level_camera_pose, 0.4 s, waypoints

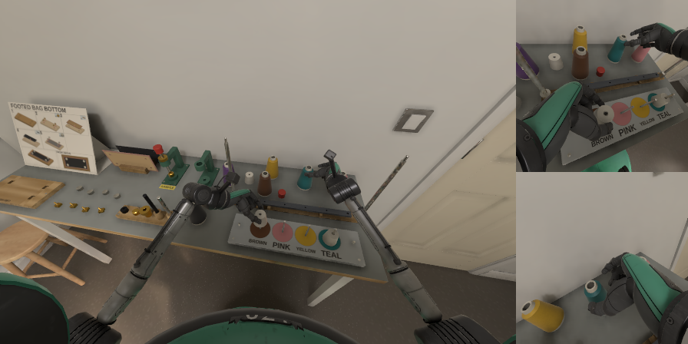R 224 478 490, -46 62 64, 81 -1 59, 43, tips 15 7 125, 15 86 126, 6 43 74, -10 40 65, -21 39 59. L 5 495 299, 64 68 -36, -23 -27 -93, 21, tips 16 -21 124, 16 -70 125, 6 -45 63, -10 -42 56, -22 -42 51. Base. Head 4 44. Camera 596, 0 71 71, 100 0 0
R556619373454562564581499559043t500500500i500500500m500500500r500500500l500500500 L501624325564568464477473407021t500500500i500500500m500500500r500500500l500500500 B500500500 E500500

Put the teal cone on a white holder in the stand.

R553626377454562564581499559034t500505500i500492500 L501634325564568464477473407006t501484496i502516496m500500501
